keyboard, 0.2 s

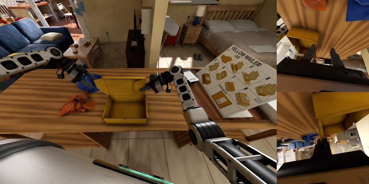R 19 410 369, -83 56 -2, 2 0 -100, 7. L -272 386 398, 55 83 0, 3 -2 100, 50. Base. Head 14 50. Camera 1348, 0 76 64, 100 0 0

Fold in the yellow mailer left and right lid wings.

R> x6 L> d25 f14 w9 k1 q2 l1
